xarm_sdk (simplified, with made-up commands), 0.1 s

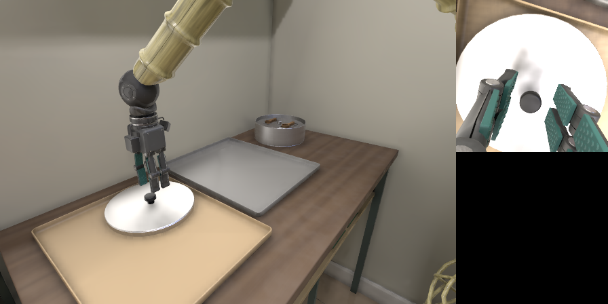R 882 -212 78, -1 0 -100, -78 62 1, 44. Base. Camera 651 366 408, 6 -92 -40, -100 -6 -1
arm.set_servo_cartesian([882.0, -211.7, 78.3, 179.5, -0.2, -128.6])
arm.set_gripper_position(337)
base.move(0.0, 0.0, 0.0)

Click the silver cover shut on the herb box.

arm.set_servo_cartesian([890.5, -198.1, 72.4, 179.8, 0.2, -128.2])
base.move(0.1, 0.0, 0.0)
